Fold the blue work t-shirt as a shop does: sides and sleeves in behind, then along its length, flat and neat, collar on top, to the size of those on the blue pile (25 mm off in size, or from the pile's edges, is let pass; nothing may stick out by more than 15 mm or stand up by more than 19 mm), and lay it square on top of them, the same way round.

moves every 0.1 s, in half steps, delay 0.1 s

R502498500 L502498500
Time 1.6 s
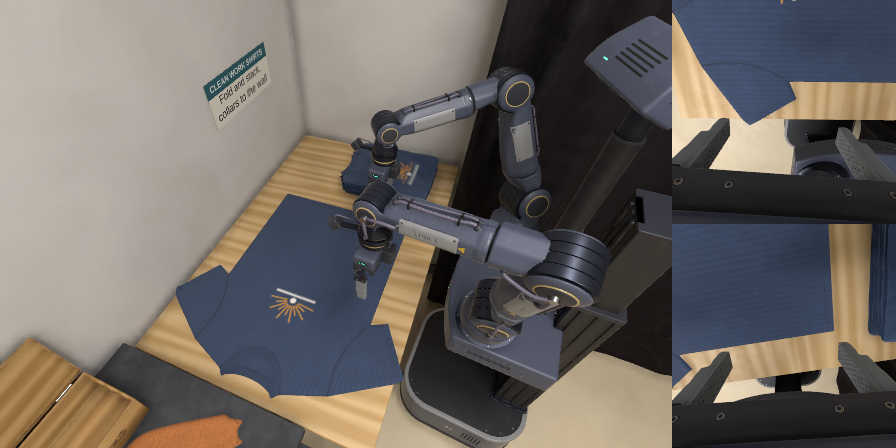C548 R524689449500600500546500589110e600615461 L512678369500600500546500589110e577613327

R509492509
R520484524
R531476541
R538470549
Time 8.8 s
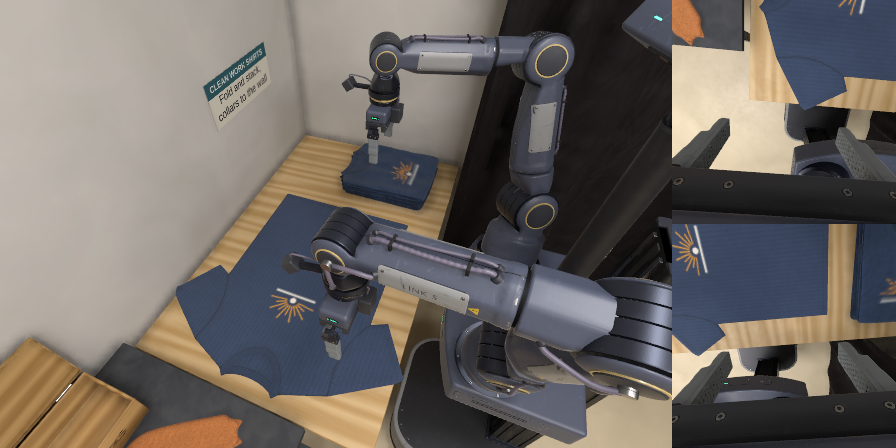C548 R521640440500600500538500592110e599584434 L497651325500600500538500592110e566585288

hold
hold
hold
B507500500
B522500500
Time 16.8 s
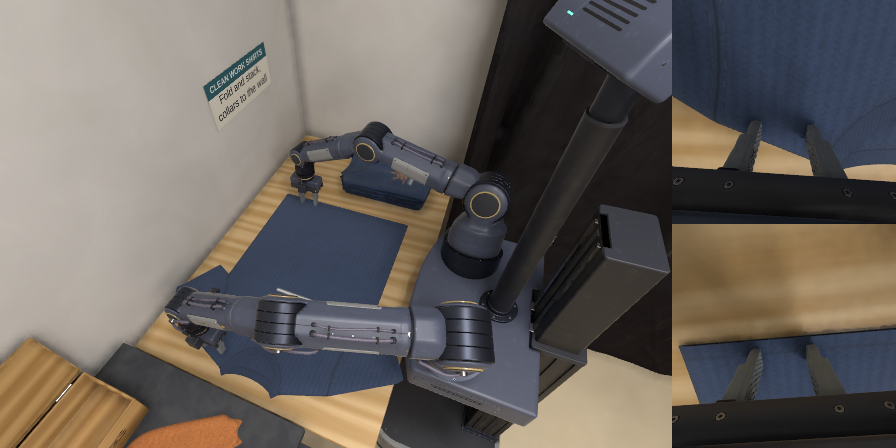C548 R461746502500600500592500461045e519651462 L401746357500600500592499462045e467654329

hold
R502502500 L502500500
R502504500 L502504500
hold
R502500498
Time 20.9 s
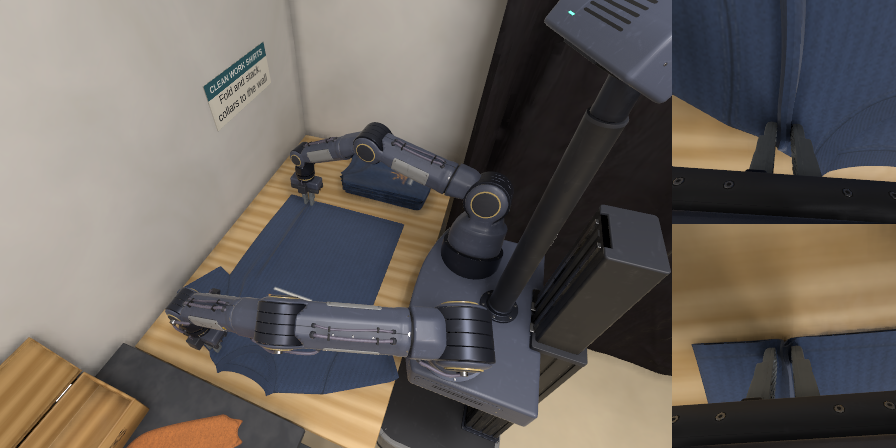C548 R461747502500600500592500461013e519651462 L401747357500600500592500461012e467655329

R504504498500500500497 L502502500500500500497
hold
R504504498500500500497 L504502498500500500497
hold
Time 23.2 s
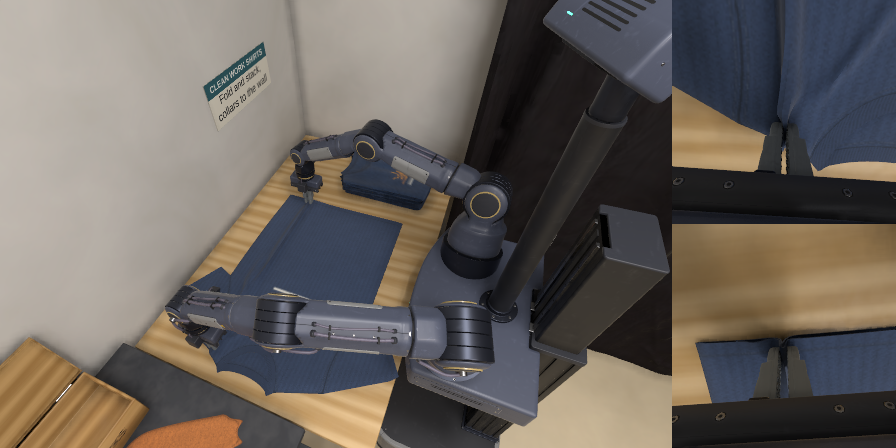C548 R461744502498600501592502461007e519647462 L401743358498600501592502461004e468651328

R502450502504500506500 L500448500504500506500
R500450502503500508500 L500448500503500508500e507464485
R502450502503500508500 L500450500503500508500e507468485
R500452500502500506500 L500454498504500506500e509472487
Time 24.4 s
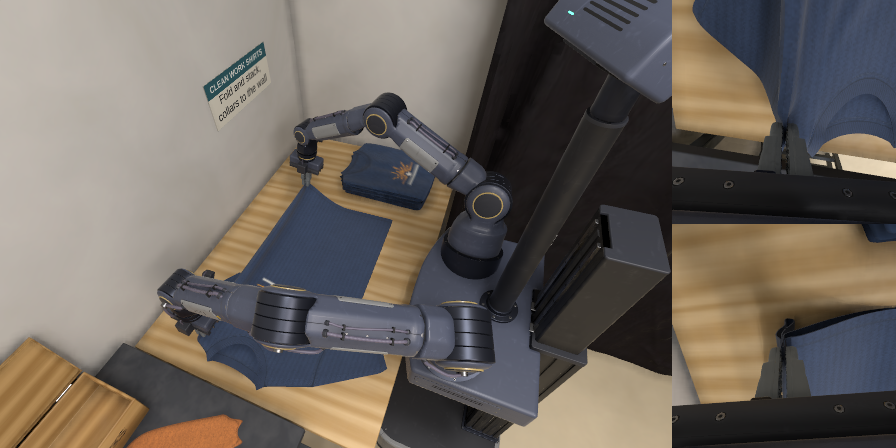C548 R460722502488599505591514462004e525628459 L400722357488599506591514462004e472634321

hold
hold
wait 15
R502492500502500502500 L502490500500500502500
R500484502502500504500 L500484500502500504500
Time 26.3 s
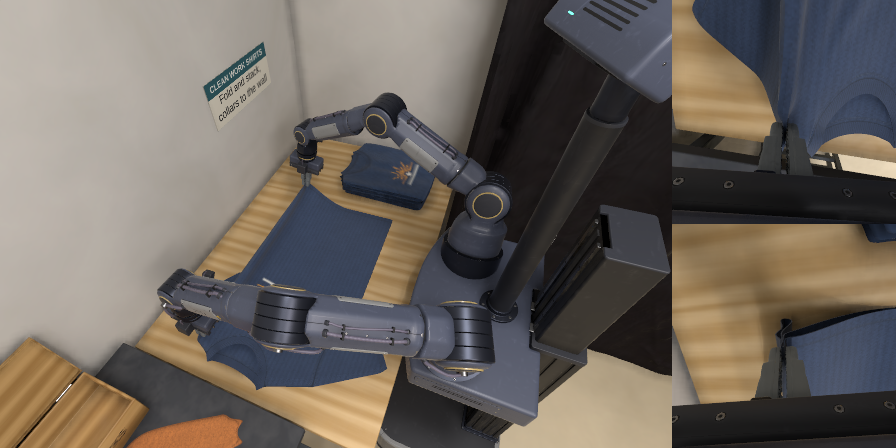C548 R460722502488599505591514462004e525628459 L400722357488599506591514462004e472634321

R498478502502500506500 L498476502502500506500
R498474502502500506500 L498474502502500506500
R496468502504500506500 L496468502503500508500
R496464502505500508500 L496464502503500508500
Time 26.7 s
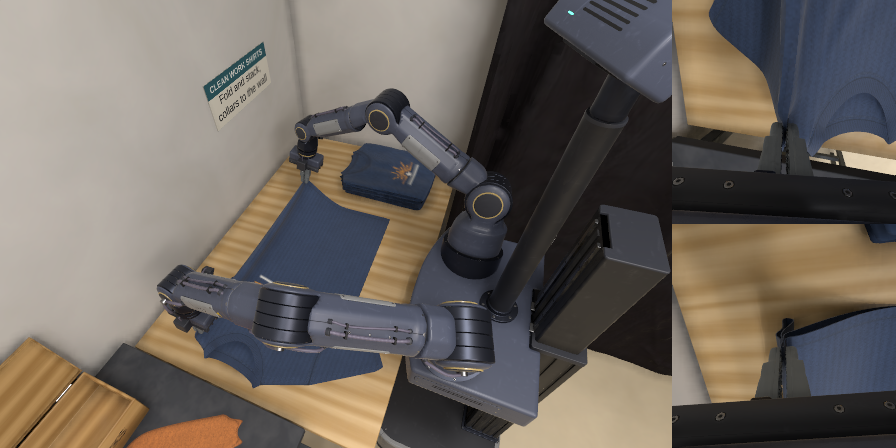C548 R459718503484598507591518462004e527625459 L399718358484598507591518462004e474631320

R496460502505500510500 L494460502503500508500
R496456504505500510500 L494456504505500510500
R492450503505500512500 L494450504505500512500
R492446503505500512500 L492446501505500512500
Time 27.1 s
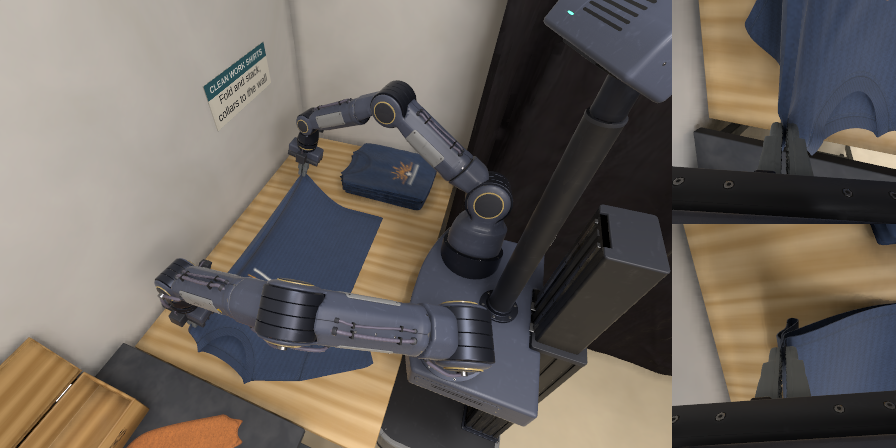C548 R458710504477597510589525463004e530619458 L398709358477597510589525463004e476626318

R492442505505500514500 L492442503507500515500
R492438505507500515500 L490438503507500515500
R492436503507500515500 L490434505507500517500
R490430505507500517500 L490432505507500517500
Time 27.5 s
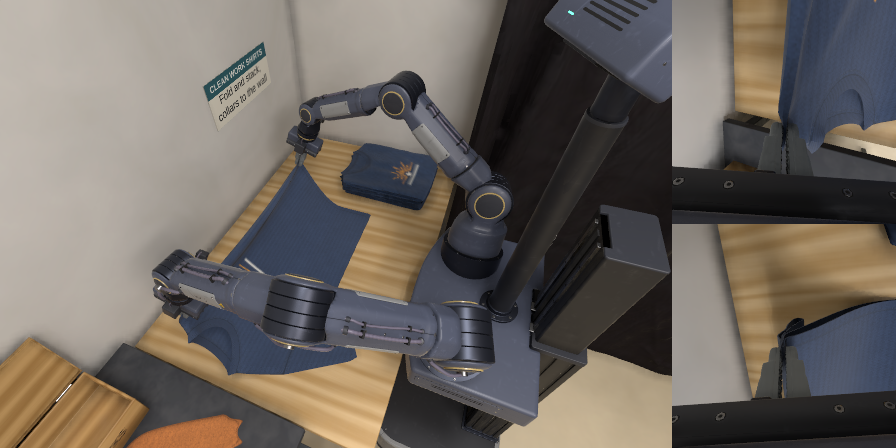C548 R456698504467593514586536464004e535613456 L395698359467594514586535464004e480619316

R489430507507500517500 L490430505507500517500
R487428507509500517500 L490428505507500517500
R488428505509500519500 L488426505507500519500
R490426505509500519500 L488426505509500519500
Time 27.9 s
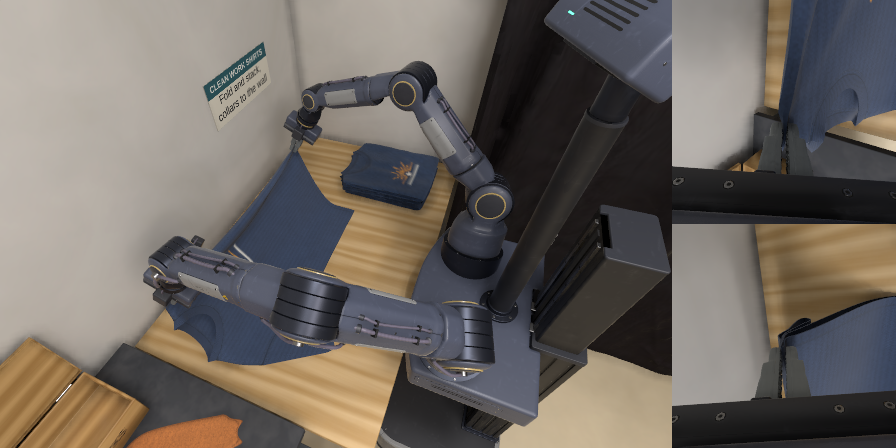C548 R453683506457588518581547466004e540606454 L393683361456588518581547466004e485613314

R490422505509500519500 L488422505509500519500
R488422505509500519500 L490422505509500519500
R487422507509500519500 L488422505509500519500
R487422507509500519500 L488422505509500519500
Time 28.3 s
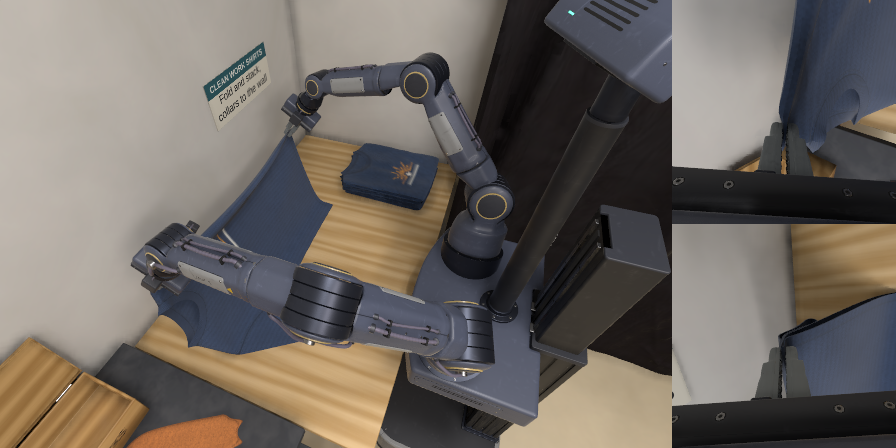C548 R450668507445580523574559469004e546601452 L390668362445580523574560469004e490607312

R488422505509500519500 L488422505507500519500
R488422505509500519500 L487422507507500519500
R488424505507500519500 L488424505509500519500
R490428505507500519500 L490430503509500517500
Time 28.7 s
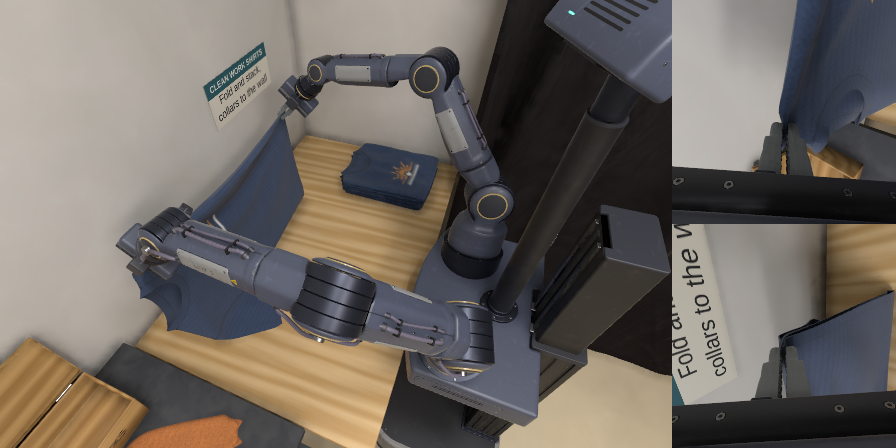C548 R447654508437572527567569472004e551597451 L387654363436572527567569472004e494604311

R490430505509500519500 L490428503507500519500
R490432505509500517500 L490430505507500517500
R490434505507500517500 L490436505507500517500
R490438503505500514500 L490438503507500515500
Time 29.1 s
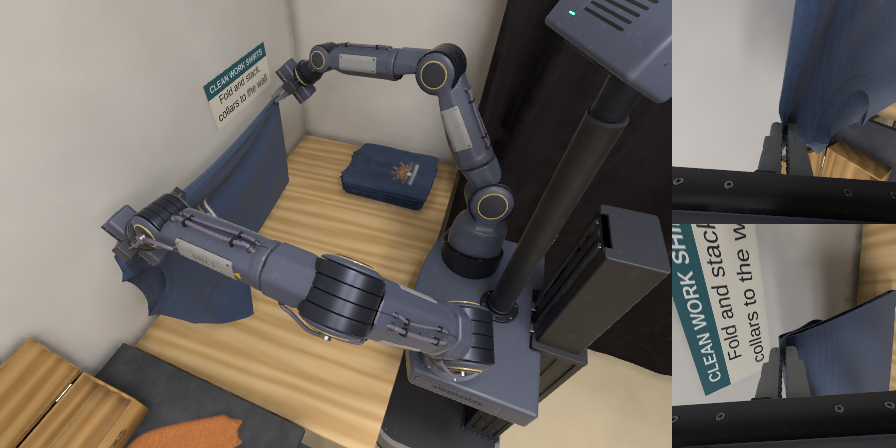C548 R444638509427561531557579477004e554595450 L384638364427561531557579476004e497601310

R492442505507500515500 L492440503507500515500
R494444504507500515500 L494444504505500514500
R494448504505500512500 L494450504505498512500
R494452504505500512500 L494452504505498512500
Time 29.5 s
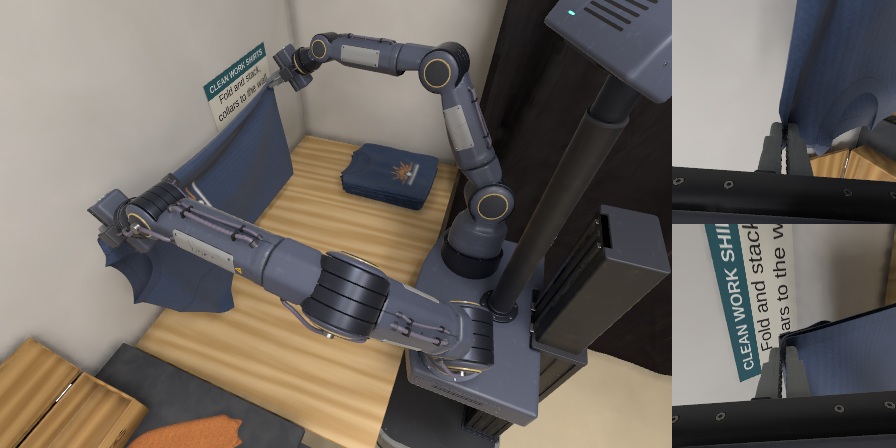C548 R442626510421552533548585480004e555594450 L382626365421552533548585479004e498600310

R494460504505500510500 L494458502505500510500
R496462504505500510500 L496462502503500510500
R498466502503500508500 L498466502503500508500
R500472502504500506500 L498470502504500506500
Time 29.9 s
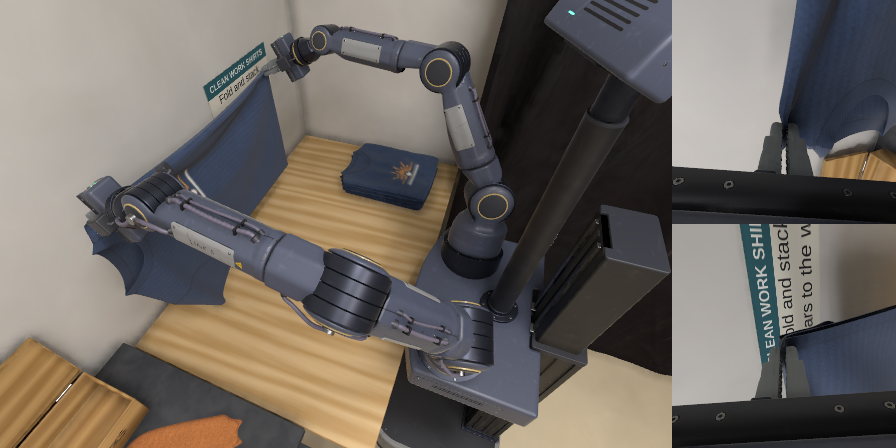C548 R440619511418546534543589482004e556594450 L380619366418546534543589482004e498600311

R500476502502500506500 L498476500504500506500
R498480500502500504500 L500482500
hold
L502494500
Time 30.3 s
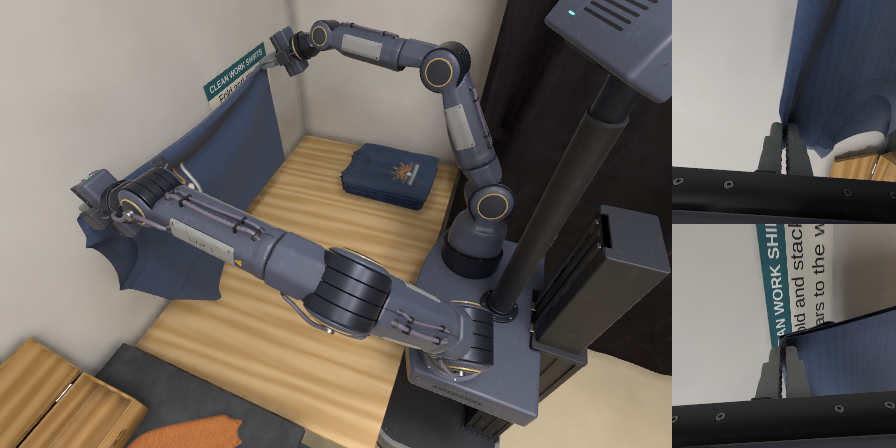C548 R440614511416543535539590484004e556594450 L379614366416543535539590484004e499600311

R504498500
hold
hold
hold
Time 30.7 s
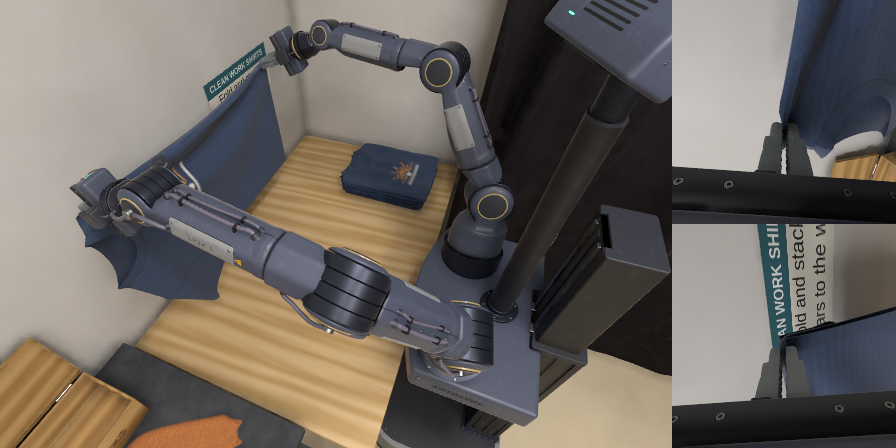C548 R440614511416543535540590484004e556594450 L379613366416543535539590484004e498600311

hold
hold
hold
hold
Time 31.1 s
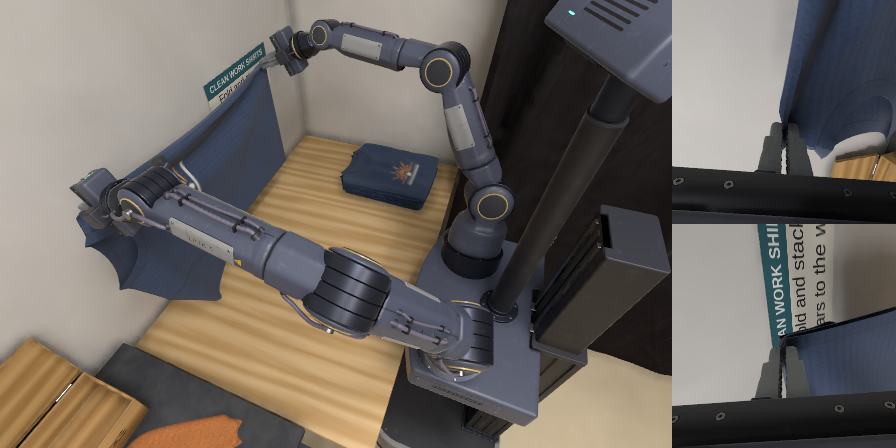C548 R440614511416543535540590484004e556594450 L379613366416543535539590484004e498600311

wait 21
Re505506514
Re510508525
Re512508527
Re508508525
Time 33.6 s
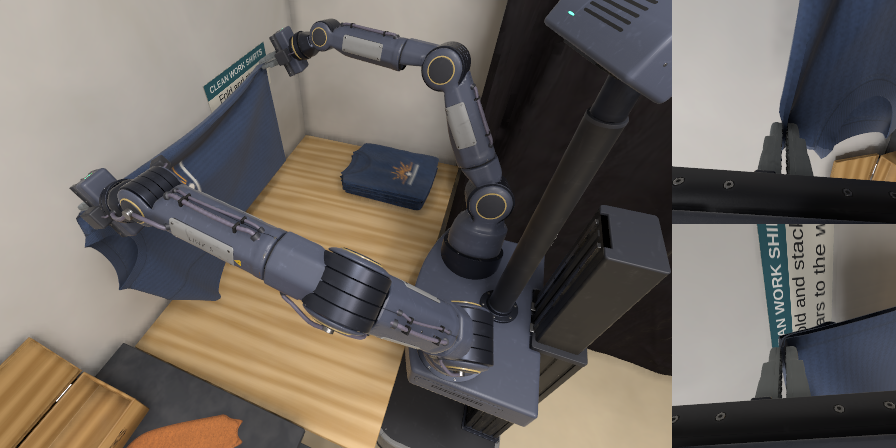C548 R439614511417543535540590484004e557595453 L379614366416543535539590484004e498600311

Re508510525
Re508512525
R506498498 L504498498
R510502497 L510502497
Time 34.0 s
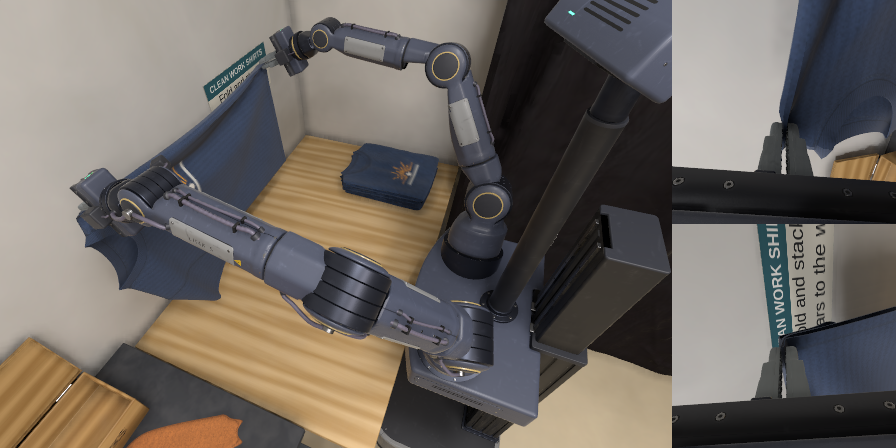C548 R440614511417543535540590484004e560596458 L379614366416543535539590484004e498600311

R515508493 L517506491
R521512492 L521510490500500500500
R527514490500502498500 L525514488498500498500
R531518488498502498500 L531520486
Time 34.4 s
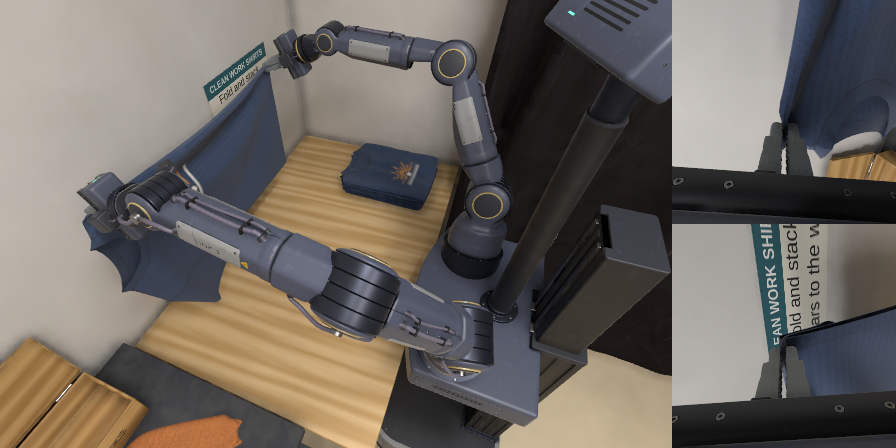C548 R443616510416543535539590484004e563595458 L382616365417543535540590484004e501598309

R535522483498500498500 L535522483498500498500
R539526483498500498500 L539526483
R546528482498500496500 L544528481498500496500
R548532480 L548532480
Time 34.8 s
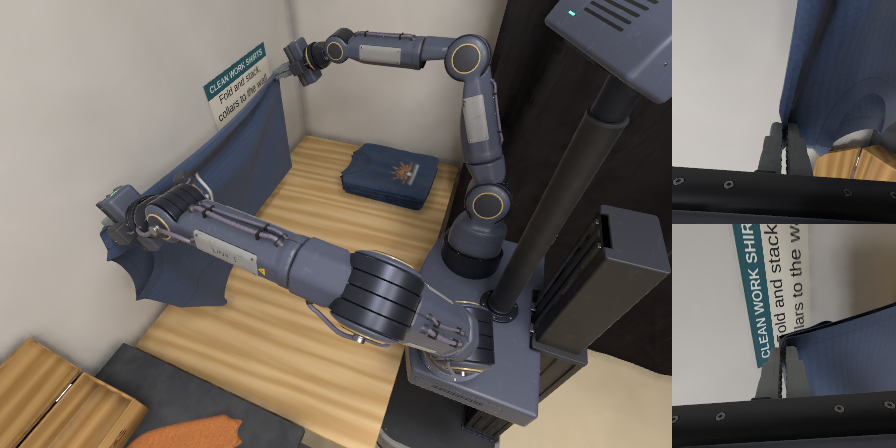C548 R449620507417544535541590483004e569592456 L388620362417544534541590483004e507595306

R552534478498500496500 L552534478498500496500
R556536476498500496500 L556536476498500496500
R558538475498500496500 L558538475498500496500
R560542473498500496500 L562540473498500496500
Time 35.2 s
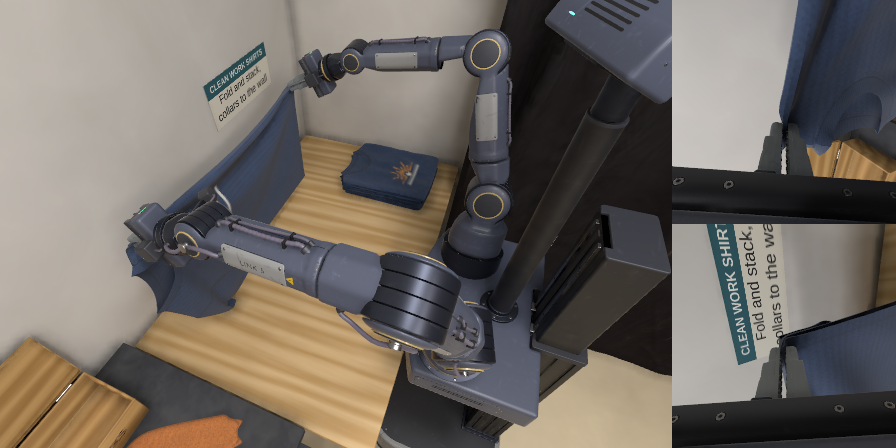C548 R460628503419547534544588482004e578588453 L400628357419547534544588482004e516591302

R564544473498500496500 L564542473498500494500
R566544473498500494500 L564544473498500494500
R564544475498500494500 L562546473496500494500
R558546475496500494500 L560548475
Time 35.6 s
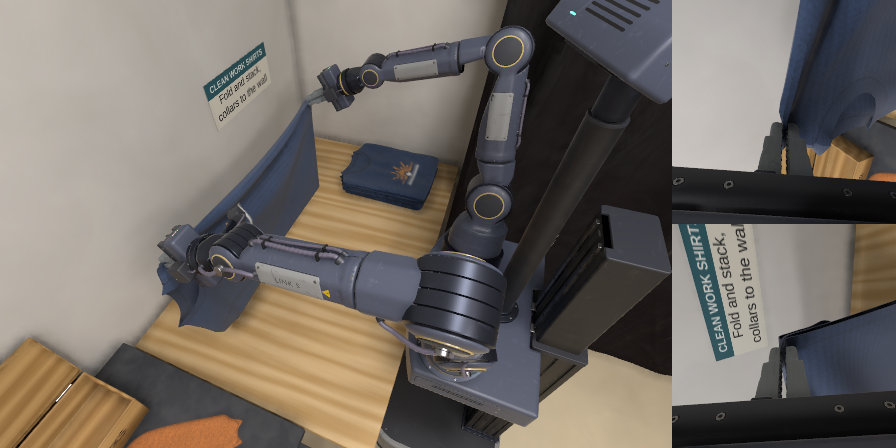C548 R473638497420550534547586481004e588586449 L413637352420550533547586481004e526588299

R552548478 L554548478498500496500
R548548482498500496500 L546546480498500494500
R546548482498500494500 L544546481496500494500
R542544481498500494500 L542544481496500494500
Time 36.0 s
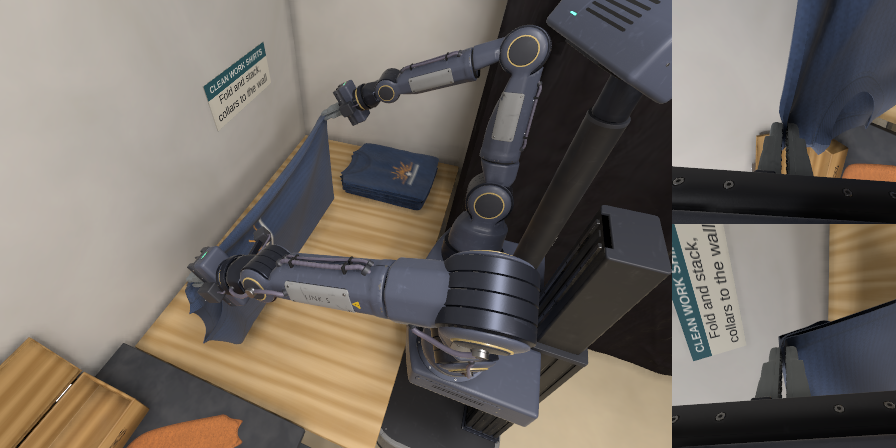C548 R484648493422553533549585479004e595585447 L423648348422554532550584480004e534586298

R541544483498500494500 L541544483
R539542483496500496500 L540544481498500496500
R539542483496500496500 L539542483498500496500
R537540485498500496500 L537540485498500494500
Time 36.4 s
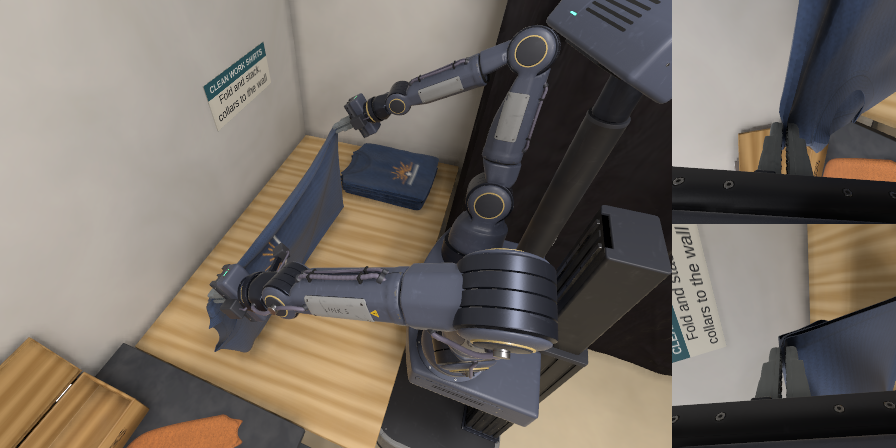C548 R491656490424557532552582478004e599585445 L430656345424556532552583478004e538585298

R535538485498500496500 L535538485
R533536485498500496500 L533536485498500496500
R531532486498500496500 L531532486498500496500
R529530488 L529530488498500496500
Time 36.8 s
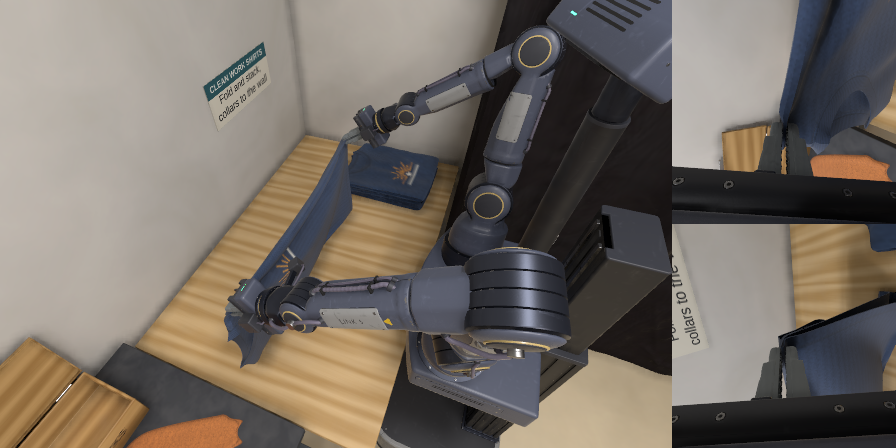C548 R498665486426560531555580477004e601585444 L438665341426560531555580477004e541585298

R527528490500500496500 L525528488
R525524492 L523526488498500498500
R521520492500502498500 L521520492498500498500
R517516491500502498500 L519516493
